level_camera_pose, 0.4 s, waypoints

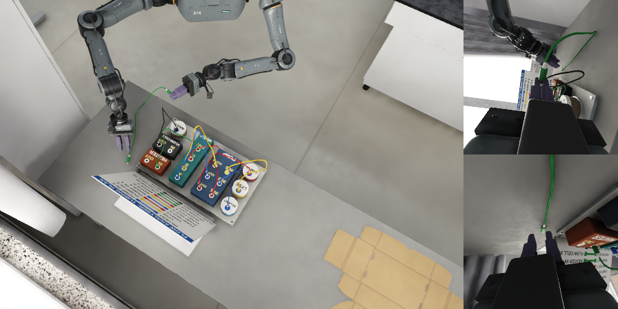R -399 1435 693, 4 84 -54, 100 0 8, 22. L -196 1344 901, -78 0 -63, 1 100 -1, 4. Base. Camera 2249, 4 91 42, 100 -4 0
R400859423504584446600500508022 L451836475422500437501600499004 B500500500

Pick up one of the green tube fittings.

L452836476422500437501600499000
